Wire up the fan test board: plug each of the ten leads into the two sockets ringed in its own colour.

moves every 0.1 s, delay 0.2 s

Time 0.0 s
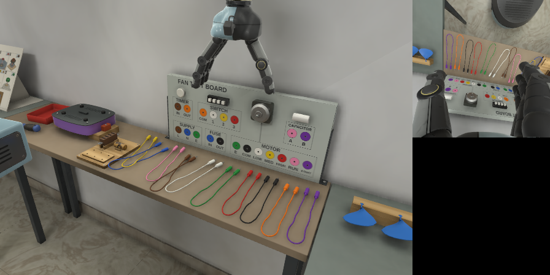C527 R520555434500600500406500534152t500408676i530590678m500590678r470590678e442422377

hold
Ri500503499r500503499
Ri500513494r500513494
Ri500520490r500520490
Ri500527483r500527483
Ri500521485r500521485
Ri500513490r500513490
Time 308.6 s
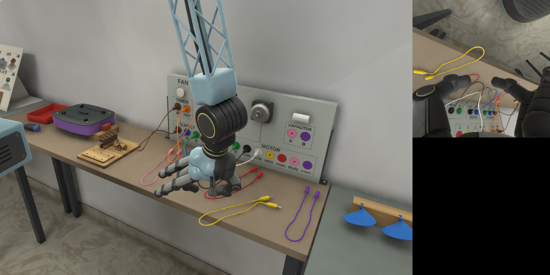C527 R504626414490594534401489502040t500467658i530625656m500531660r470625657e472453397

R514497504504518499500t500504500m500495500
R514497505504518499500t500503500m500495500
R514497505504518499500m500496500
R513497506504519498500t500503500
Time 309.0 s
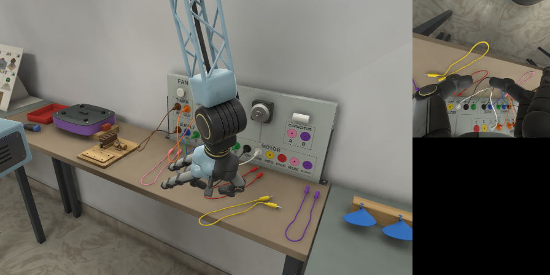C527 R509626416498592539403488523031t500472658i530625656m500526660r470625657e473452393

R513497506503519498500t500499500m500499500
R513497506503518498500t500503498i500497503m500493497r500497503
R515497505503518497500t500501500i500500501m500499500r500500501
R514498505504518497500t500502500m500498500
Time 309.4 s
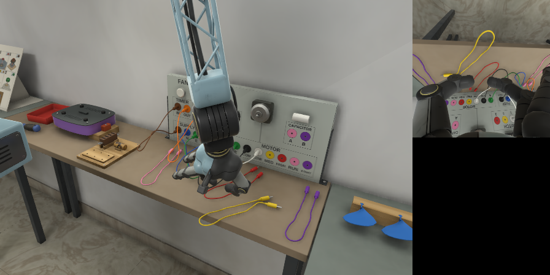C527 R515624419511590542413488548025t500474658i530625656m500522660r470625657e473451390

R514499506503519497500m500503502
R514500506503519497500i500501499
R514501507502518497500t500501500r500501499
R515501506502518496500m500501500
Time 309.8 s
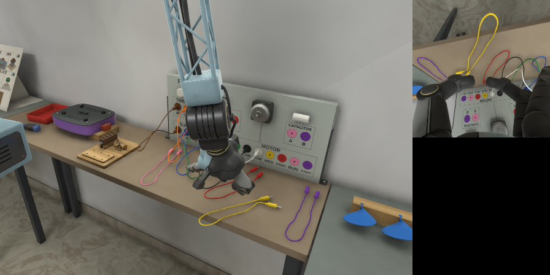C527 R521624421525587542428488568021t500475658i530624658m500520660r470624658e472452394

R516502506502518496500
R515503507502519496500
R515504507502519496500
R515504507501518496500r500502498
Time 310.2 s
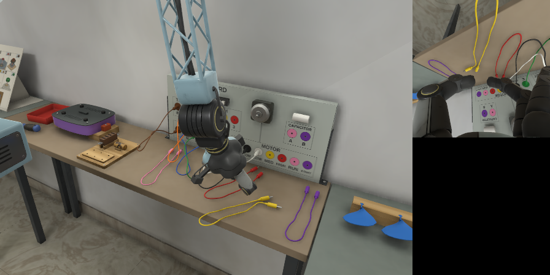C527 R529624423540585535450488586022t500476658i530623658m500521660r470623658e468455407

R516505508501518496500e487514535
R517506508500519496500e486516537
R517507508500519496500e483519540
R516508508500519496500e481522543
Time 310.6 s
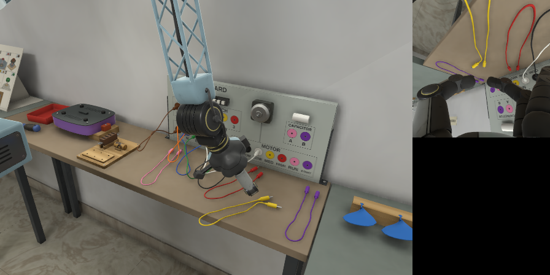C527 R534626425551582526470488595022t500476658i530623658m500522660r470623659e465459417

R516509508500518495500e479525544
R517509508499518495500
R517509508499519496500
R517508508499519496500
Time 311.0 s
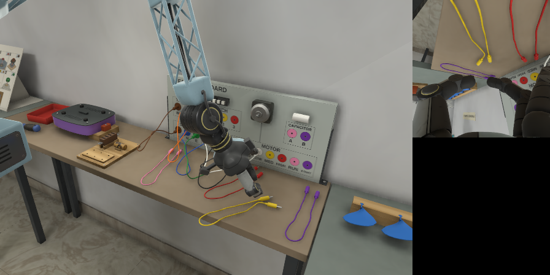C527 R543630428561579510499488599022t500476658i530623658m500522660r470623659e456469436

R516508508499519496500
R515508508499517496500
R513507508498515496500
R508504505498509498500
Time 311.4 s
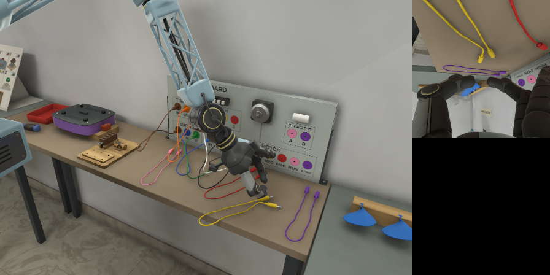C527 R549633430565576495522488597022t500476658i530623658m500522660r470623659e448479449

hold
R502499499500500499500
hold
hold
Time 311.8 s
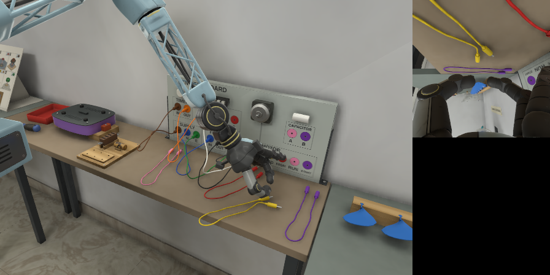C527 R552634432565574484535489593022t500476658i530623658m500522660r470623659e439491460

R499500501
hold
R499500500
hold
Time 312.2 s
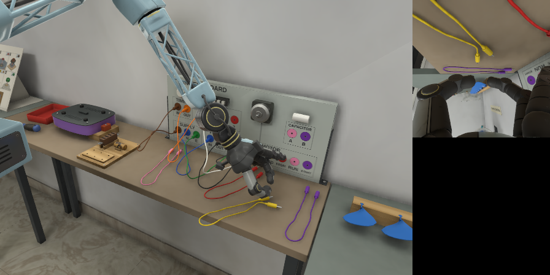C527 R553634432566574485534488593022t500476658i530623658m500522660r470623659e439491460

hold
hold
R505508498
R510517495500501500500
R514524493
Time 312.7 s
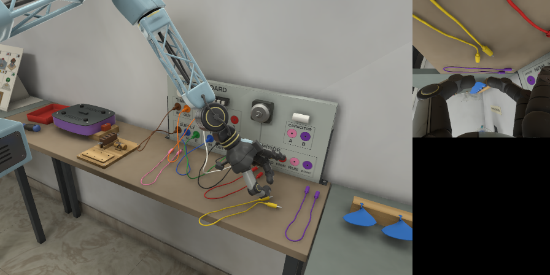C527 R552634432566574485534488593022t500476658i530623658m500522660r470623659e439491460

R514524494500501501500
R509521495
R505517497
R502509499
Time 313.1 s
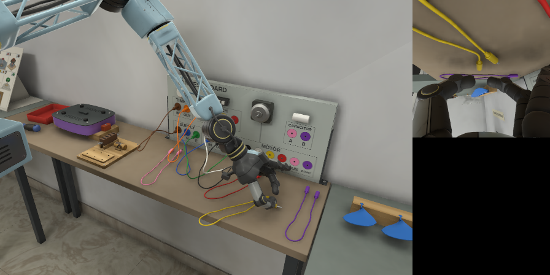C527 R558644429565574483536489593022t500476658i530623658m500522660r470623659e445499459

hold
hold
R497505501
R495511502
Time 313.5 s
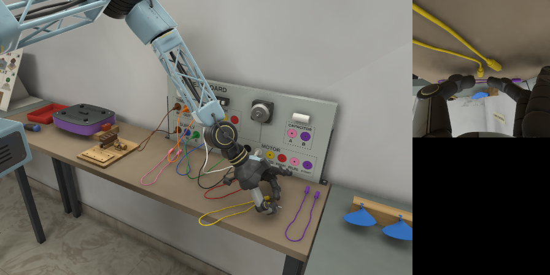C527 R559647429565574484536489593022t500476658i530623658m500522660r470623659e447503459

R493510502
R493504503
R491504503
R491504503t500499501i500502498
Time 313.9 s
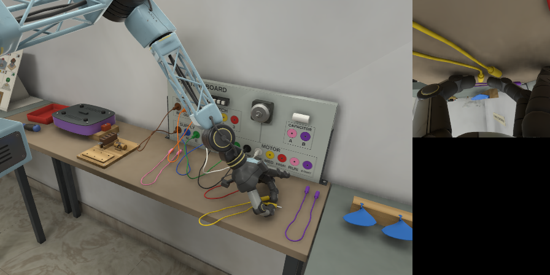C527 R557650430565574484536489593021t500477657i530623658m500522660r470623659e446505460

R491504504
R492504504t500500502m500498500r500502498
R494504503t500503502i500501499m500495500
Rm500495500
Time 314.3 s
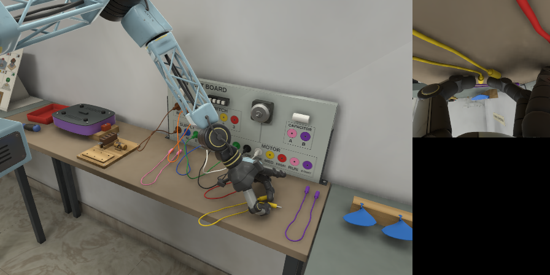C527 R554650431565574484536489593021t500477656i530624658m500522660r470623659e444505461

Rt500503501m500495500
Rt500503501m500495500
Rm500495500
Rt500503501m500495500
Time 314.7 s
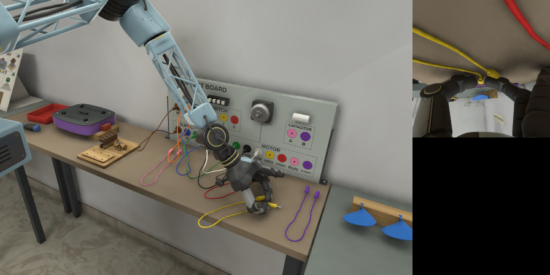C527 R553650431565574484536489593012t500481657i530624658m500516660r470622660e443505462

Rt500503501m500495500
Rt500498501m500499500
Rt500505497i500499501m500488493r500501499
Rt500513492i500496504m500478484r500497502
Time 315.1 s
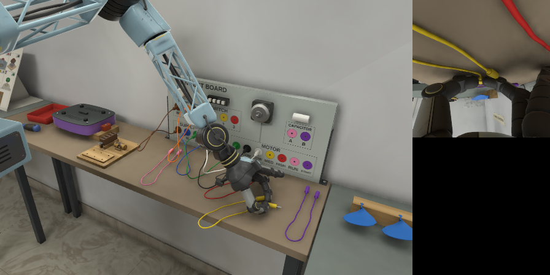C527 R553650431565574484536489593006t500483657i530624658m500512661r470622660e443504462

Rt500518488i500492507m500471477r500494505
R499503501t500518489i500491508r500493505
R499498500t500520488m500469477r500495504
R499492499i500490508r500496503
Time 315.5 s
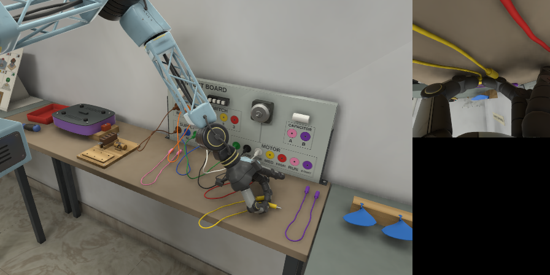C527 R553650431565574484536489593005t500483657i530622659m500511660r470615665e443504462

R499486495i500489508r500499501
R498482493
R498481492t500518487i500495503m500475482r500498501
R498483492t500515490i500492505m500480487r500496502
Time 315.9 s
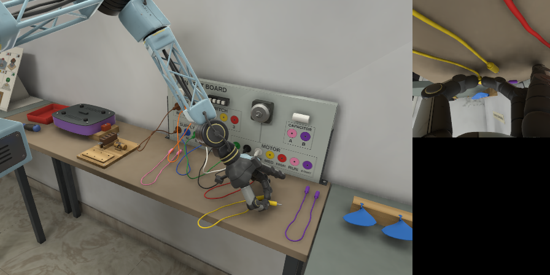C527 R552645430565574484536489593004t500482659i530609669m500510660r470609670e443499461

R499489495t500512492i500492505m500485491r500495503
Rt500511492m500487492r500495503
Ri500499501r500496502
hold
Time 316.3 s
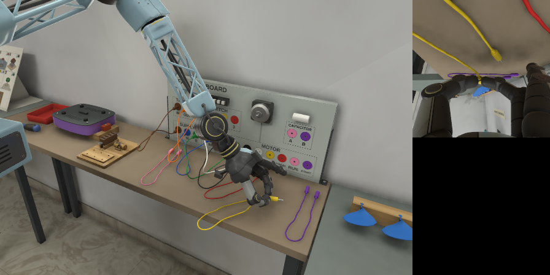C527 R551640428565574484536489593004t500482659i530602674m500510660r470604672e442494459

Rt500511493i500503498
Ri500505497r500498501
R500493500499499498500
R501481502498496496500
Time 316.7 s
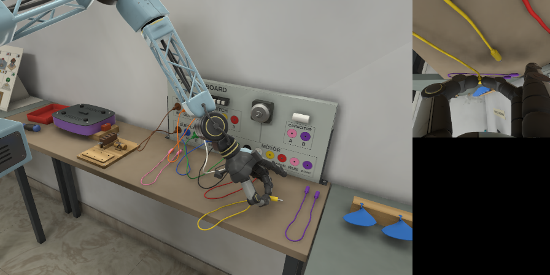C527 R551640428565574484536489593005t500482659i530602674m500510660r470601674e442495459

R502466504497493493500e485481501
R504453506496490491500e481475500
R505446507496489489500
R505443507496488488500t500513491i500501499m500483490
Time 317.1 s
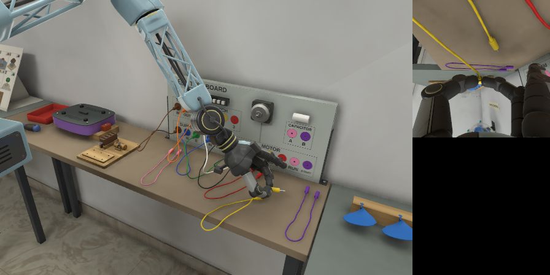C527 R552631429571569486528490595005t500482659i530607671m500510660r470599675e439491460

R505444507496488488500t500515490m500481488
R505444506496488488500t500517488m500478485
R505444506497489488500t500518487m500475483
R504444507498489489500t500520486m500472480
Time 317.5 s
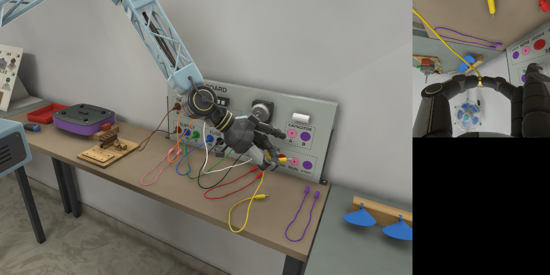C527 R555607432582557496510492599004t500482658i530604673m500510661r470599675e430479459

R505443506499489489500t500521485m500471479
R505443505499490489500e491469484
R504444505499490490500e491470483
R504443505499490490500e491471482
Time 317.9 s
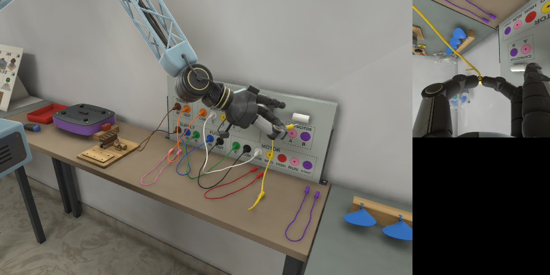C527 R556584435589544508494494600004t500483659i530603673m500511661r470599675e423467455

R504444505500490490500
R505443505501491490500
R504444505501491491500
R504443504500490490500
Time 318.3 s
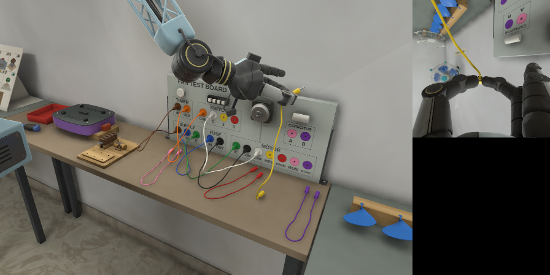C527 R558561438593532521479497598004t500483659i530603673m500511661r470599675e420454447

R504443504501490490500t500520485i500504497m500472480r500499500
R504444505502490491500
R503446504502492493500t500521484m500471478r500499500
R502450501501493496500r500498501
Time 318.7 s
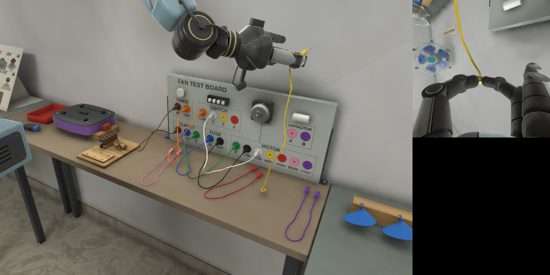C527 R560537440592520533466499594004t500483659i530602674m500511661r470598675e417443438

R503456498500494498500t500520485m500472480r500497501
R504463496500493500500t500517488i500504497m500477485r500495502
R504472495500491500500t500513490i500503498m500482489r500494503
R504480494500489500500t500512491i500504497m500485491r500495502
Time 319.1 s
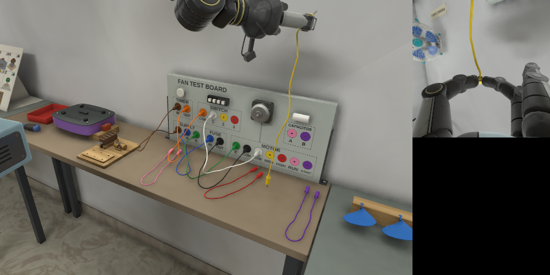C527 R561518440589515542457500590004t500483659i530601674m500511661r470595676e413431425

R505487494500488501500t500514490i500506496m500482489r500499500
R506493494500487501500t500515489i500507496m500478486r500502499
R506497493499487501500t500517488i500508495m500475483
R506499493499486500500t500518487m500472480r500503499
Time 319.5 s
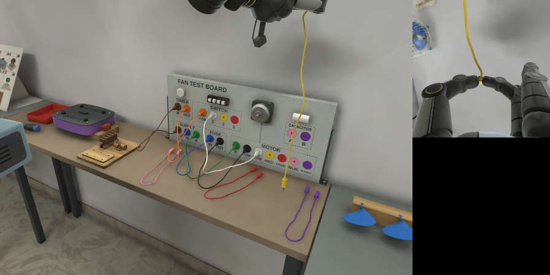C527 R562510439582515555444500583004t500484658i530600675m500511662r470591678e417425413

R506499493500486500500t500520486m500469477
R505501492500486501500t500519486m500469476
R505502493500486501500
R505503493499487501500
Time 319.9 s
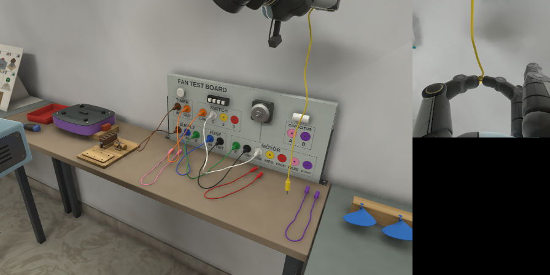C527 R564509436570516569430500571004t500484657i530603673m500512662r470594677e426425408

R506506494499488500500
R505510495500489500500t500518487m500470477
R504514496500491500500t500514490m500475482r500499500
R502518496500493501500t500511492i500503498m500479486r500497501
